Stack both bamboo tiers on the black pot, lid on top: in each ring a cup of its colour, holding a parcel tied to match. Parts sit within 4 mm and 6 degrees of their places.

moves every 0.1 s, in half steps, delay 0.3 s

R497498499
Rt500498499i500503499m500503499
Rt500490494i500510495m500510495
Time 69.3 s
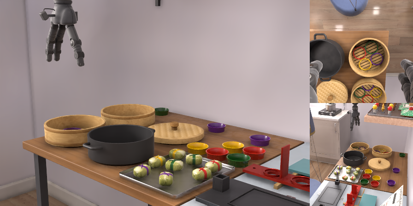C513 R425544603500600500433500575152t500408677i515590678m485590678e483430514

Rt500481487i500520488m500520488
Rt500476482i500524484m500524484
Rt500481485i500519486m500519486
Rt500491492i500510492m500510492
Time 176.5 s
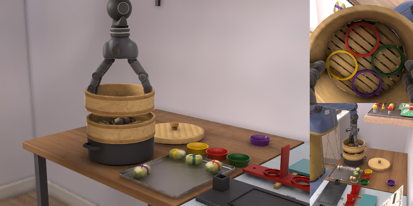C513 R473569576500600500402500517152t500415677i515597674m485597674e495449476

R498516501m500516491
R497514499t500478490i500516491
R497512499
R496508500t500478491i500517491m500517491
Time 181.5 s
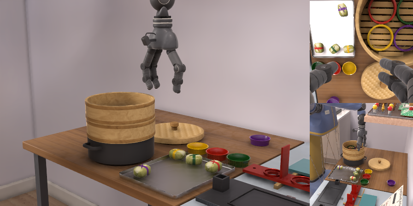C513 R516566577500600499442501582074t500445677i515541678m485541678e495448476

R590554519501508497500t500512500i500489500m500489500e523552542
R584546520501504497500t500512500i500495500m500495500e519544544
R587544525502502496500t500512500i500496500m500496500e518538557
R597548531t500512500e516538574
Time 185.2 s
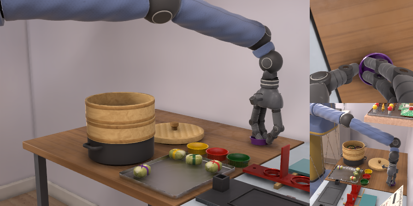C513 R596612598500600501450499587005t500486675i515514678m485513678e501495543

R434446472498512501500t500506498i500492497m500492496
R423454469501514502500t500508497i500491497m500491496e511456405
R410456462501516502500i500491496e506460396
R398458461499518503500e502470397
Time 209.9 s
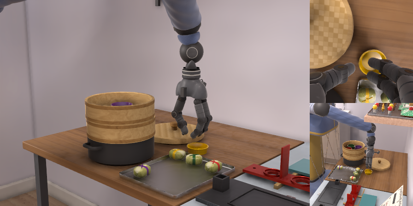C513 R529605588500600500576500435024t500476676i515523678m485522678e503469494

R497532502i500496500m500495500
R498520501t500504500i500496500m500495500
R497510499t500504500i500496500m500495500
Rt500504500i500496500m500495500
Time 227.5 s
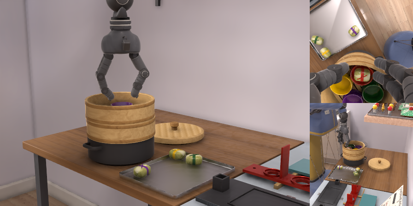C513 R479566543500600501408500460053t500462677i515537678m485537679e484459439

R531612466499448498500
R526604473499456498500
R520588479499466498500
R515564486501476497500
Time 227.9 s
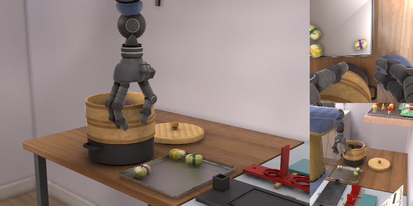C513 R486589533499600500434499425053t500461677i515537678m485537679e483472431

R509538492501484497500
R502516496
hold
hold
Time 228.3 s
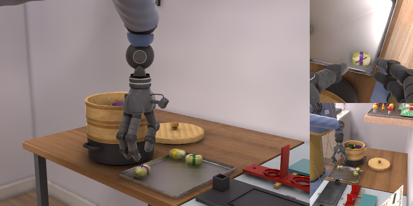C513 R490602530499600500447499415053t500461677i515537678m485537679e484478430

R498510501
R499522503
R499532503e503528498
R498536501t500505500i500495500m500495500e502540496
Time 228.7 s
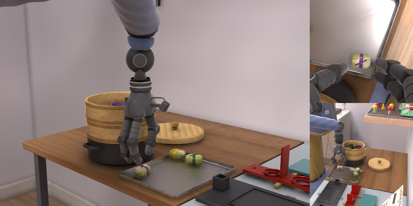C513 R490603530500600500447500415053t500461677i515537678m485537679e484479431

R497530499501502497500m500494500
R498520501t500506500i500494500m500494500
R498510501t500506500i500494500m500494500
R496504500t500501500i500499500m500498500
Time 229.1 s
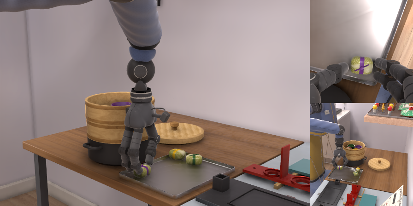C513 R490611531500600500446500416047t500465677i515534678m485534679e485484432

Rt500504499i500498499m500496499
Rt500507498i500495498m500494498
R498498501
Rt500507498i500495499
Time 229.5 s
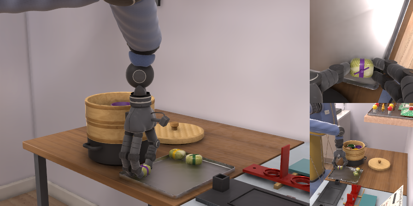C513 R490613531501600500446500416041t500467677i515531678m485531678e486485432

R498496501t500507498m500495499
R497484499
R496468500
R496440500
R497416502e487476487
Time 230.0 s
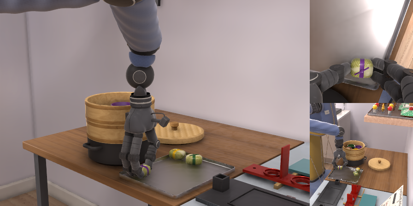C513 R490612531501600500446501416039t500469676i515530678m485530678e485485431

R496394505e486470485
R495384508498502501500e488468488
R493380516498508501500e494462501
R490382529498514501500e502456515
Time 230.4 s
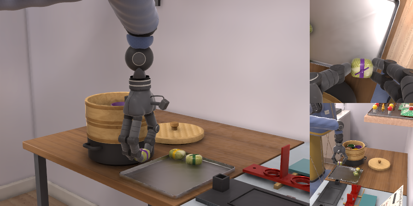C513 R490592531501600501446501416038t500469676i515530678m485529678e482480428

R486390548498520501500e511444535
R480400565498526501500e518426557
R473422584498530501500e525426578
R466448599500534500500e530438594
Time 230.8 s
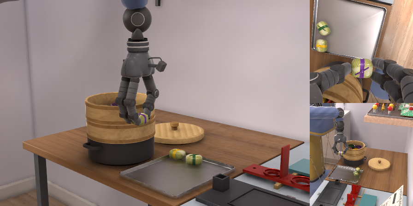C513 R488568539501600500436501423037t500470676i515530678m485529678e483470431

R462476609501534502500e533454606
R461498611501532502500e534466612
R460512612501532502500e533478618
R460518610503530501500e526484615
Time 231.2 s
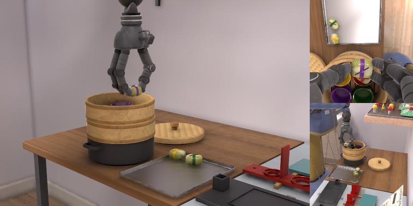C513 R481559561501600499419500442037t500470676i515530678m485529678e489454453

R464518596503526501500e511470605
R471514580502520499500e504468586
R477510555502514499500e505488555
R486506531503510501500e505504527
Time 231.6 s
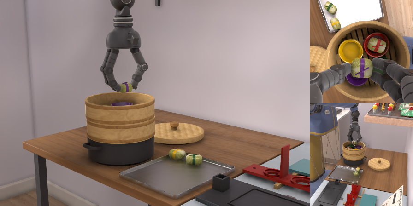C513 R474563583500600499408500461037t500470676i515530678m485529678e495446481

R494502513
hold
hold
R497496502
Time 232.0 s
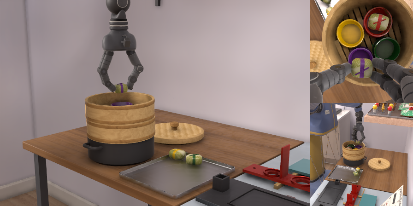C513 R471565590500600499406500466037t500470676i515530678m485529678e495444491

hold
hold
R498512501
R501528502
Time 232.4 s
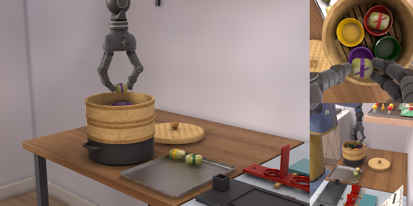C513 R471565590500600500406500466037t500470676i515530678m485529678e496444491

R501538502
R498538501
R498528501
R497518499t500504499
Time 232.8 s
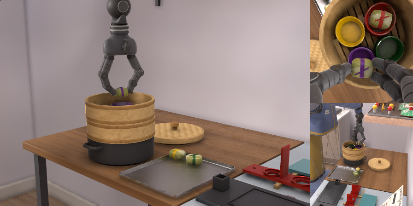C513 R472570590500600500406500466037t500470676i515530678m485529678e497448492

R497506499t500501500i500499500m500499500
R497500499t500499500i500501500m500501500
Rt500498500i500502500m500502500
Rt500497500i500504500m500504500
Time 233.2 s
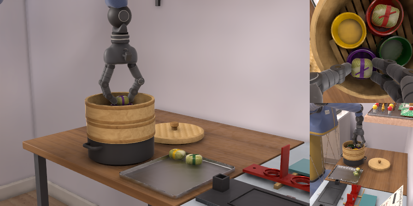C513 R472575590500600500406500466038t500469676i515530678m485529678e498451493

Rt500496500i500505500m500505500
Rt500496500m500505500
Rt500497500
hold
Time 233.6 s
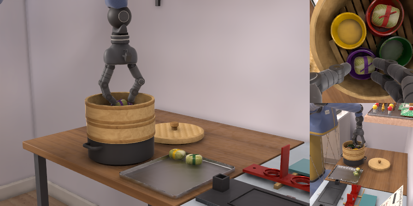C513 R472575590500600500406500466045t500466676i515534678m485533678e498451493

Rt500499500
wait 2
R497482502e498492492
R498466501e494482485
R509446495500496500500e490478471
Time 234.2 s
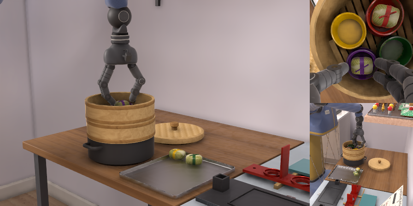C513 R472575590500600500406500466050t500463676i515536678m485536678e498451493

R527436486500490500500e485476460
R562444475500480500500e486484445
R593458465500470500500t500503500i500496500m500496500e489496439
R610474458500464500500t500504500m500495500e491504438
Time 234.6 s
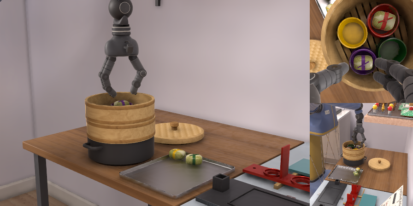C513 R475565589500600500407500463050t500463676i515536678m485536678e495445488

R612488457499462498500t500504500i500495500m500495500
R609506456499462498500t500502500i500499500m500498500
R602526456499466498500t500505499i500496499m500496499
R579560458498472497500t500501500i500499500m500499500e508536479
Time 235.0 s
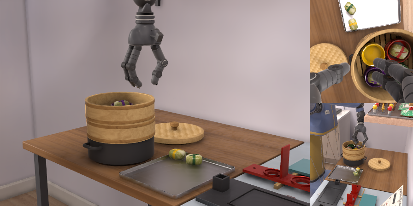C513 R498559580499600501420500440043t500467676i515532678m485532678e493445475

R552590462500480496500t500503500i500497500m500497500e512544488
R525610471501490497500t500499501i500501501m500501501e515554491
R506620475501496497500m500501500e518560499
R496614481501498497500
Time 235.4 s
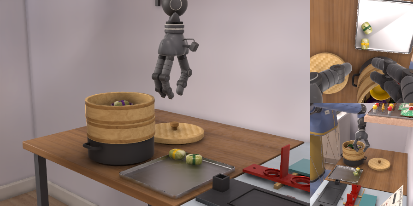C513 R517572571499600500435500424038t500469676i515530678m485529678e495453470

R494600485t500499500
R493572488e511556496
R493542492e508552490
R493516497e505534492
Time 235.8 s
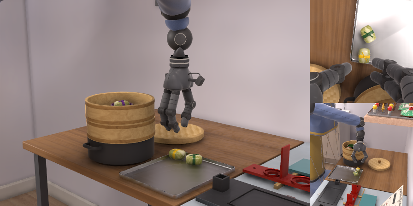C513 R517599566499600500437500423040t500468677i515530678m485530678e498464470

Re503516498
hold
hold
R498508501499498498500
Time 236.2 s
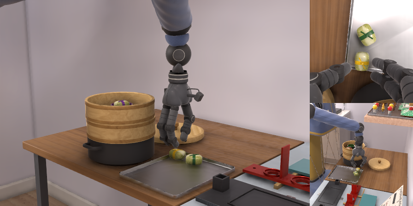C513 R517603565500600500436500423040t500468677i515530678m485530678e499471468

R499518498
R499528498e505534497
R497534499t500504500i500495500m500496500e507550496
R497530499t500505500e505538497
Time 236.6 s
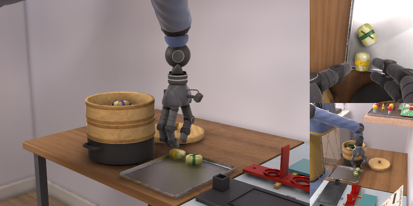C513 R517605565500600500437500422040t500468677i515530678m485530678e499472469

R497520499t500505500i500494500m500496500e503520501
R497510499t500505500i500494500m500496500e502514503
Rt500500501i500499500m500496500
R497500499t500502499i500498499m500499500
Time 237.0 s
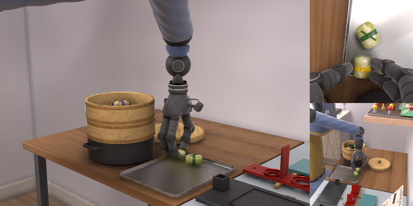C513 R517612565500600500437500422032t500472677i515526678m485527678e501479469

Rt500506498i500496498m500497499
Rt500509497i500494498m500495498
hold
R498496501i500494499m500495499
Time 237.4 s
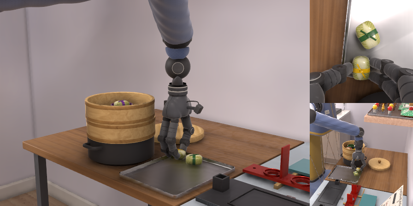C513 R517613565500600500437500422029t500474676i515524678m485525678e501479468

R496484500
R496466500m500495499
R498438501
R497412502
R492392502500498500500e487452487
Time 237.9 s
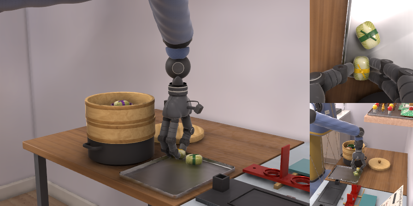C513 R517611565500600500437500422027t500475676i515524678m485525678e500478467

R489382504498494501500t500507498i500494498m500494498
R481378507498490501500
R473380509498486501500
R457388514498484501500e487448501
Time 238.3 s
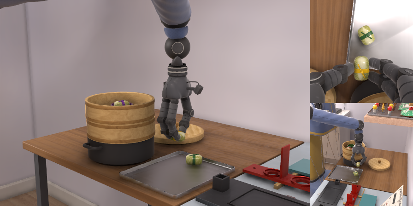C513 R517591565501600501438501421026t500475676i515523678m485524678e497468464

R439400522498482501500e487444510
R421428528498478501500e485430523
R409460531498478501500e481418535
R412496529498480501500e491446536
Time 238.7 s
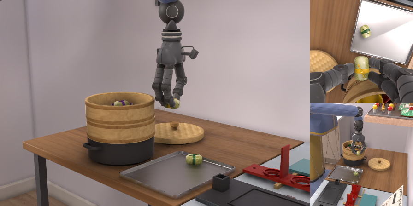C513 R508564568501600501449501414025t500476676i515522678m485524677e494457463

R425522526498484501500e505488532
R447528517501488502500e507506524
R467520510501492502500e507512512
R484506505e505510504
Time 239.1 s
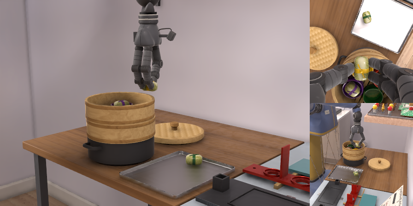C513 R490562574501600500462500408025t500476676i515522678m485524677e492445471

R492500502
hold
hold
R496512500
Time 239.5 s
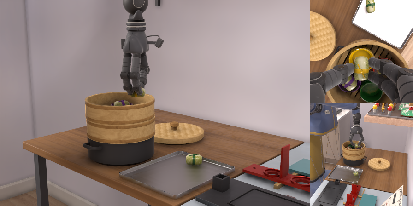C513 R486565576500600500465500406025t500476676i515522678m485524677e493445473

R496528500
R496538500
R496540500
R497530499
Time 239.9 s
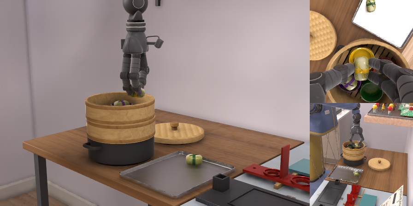C513 R485567576500600500465500406025t500476676i515522678m485524677e494447474

R497518499t500505498i500496499m500496499
Rt500502500i500499500m500499500
R496500500t500499500i500501500m500501500
Rt500498500i500502500m500502500
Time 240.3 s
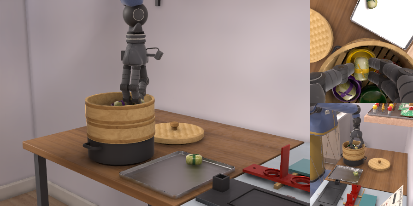C513 R485575576500600500465500406025t500476676i515522678m485524677e496451475

Rt500497500i500503500m500503500
R498496501t500495500i500506500m500505500
hold
Rt500497500i500504500
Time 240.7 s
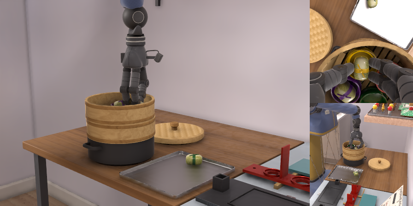C513 R485576576500600500465500406028t500474676i515524678m485525677e496452475

Rt500498500
hold
hold
hold
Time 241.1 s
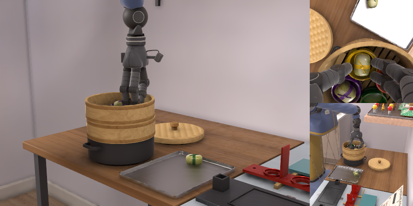C513 R485576576500600500465500406039t500468676i515530678m485530678e496452475

R497486499e496492498
R497470499
R503450498500502500500
R515442491500506500500
R541448476500516500500
R568464462498528501500t500495500i500505500m500505500e488502452
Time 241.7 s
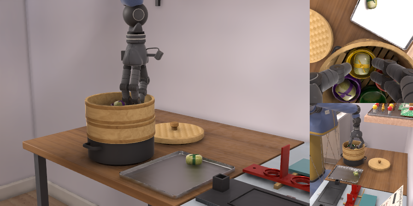C513 R485572576500600500465500406039t500468676i515530678m485530678e494448474

R586488453498540501500t500493500i500507500m500508500e490514452
R591510450500550500500e496530454
R586542453499560498500i500504500e505542465
R574568461499566498500e510548482
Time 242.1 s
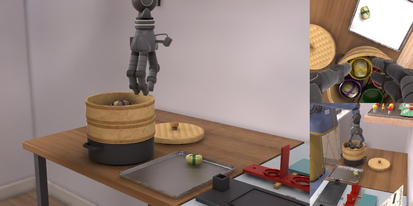C513 R500563568499600500446500416047t500464676i515534678m485534678e491448464

R561586469499568498500e514554492
R551596472499568498500e516560495
R542596477501566497500e515558498
R537592480500564496500
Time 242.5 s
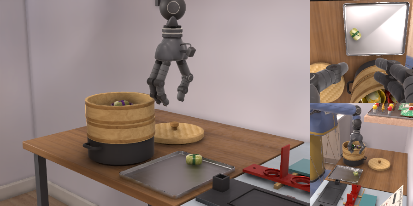C513 R516574560499600500416499445054t500462676i515537678m485537678e493458459

R529578485501552497500
R522562489501540497500
R515538494501528497500
R507522496499518498500
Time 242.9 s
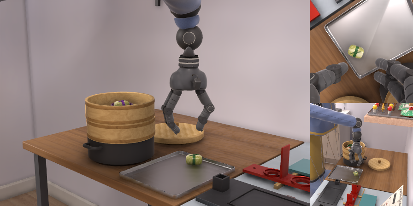C513 R526595554499600499400499491054t500461676i515538678m485538678e496469459

hold
R497500499
R497498499502500499500
hold
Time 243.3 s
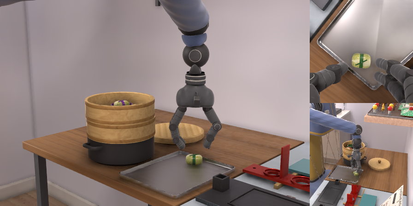C513 R529603553499600499401500510054t500461676i515538678m485538678e497473459

R497498502
R497506502
R498518501e503522498
R498528501e505538497
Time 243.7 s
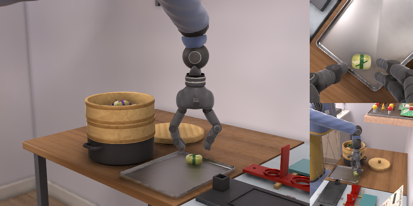C513 R529603553500600500401500510054t500461676i515538678m485538678e497473459

R497534499502500499500t500504500i500496500m500497500
R497528499t500505500i500495500m500496500
R498518501i500495500m500496500
R497508502t500505500i500495500m500496500
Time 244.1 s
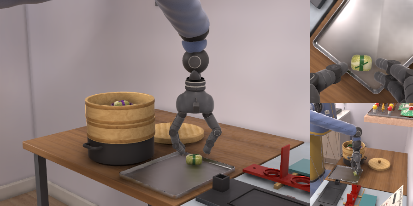C513 R529609553500600500401500510054t500462676i515538678m485537678e498479459

R497502502t500505500i500495500m500496500
Rt500499500i500501500m500496500
Rt500501500i500499500m500501500
Rt500504499i500497499m500499500
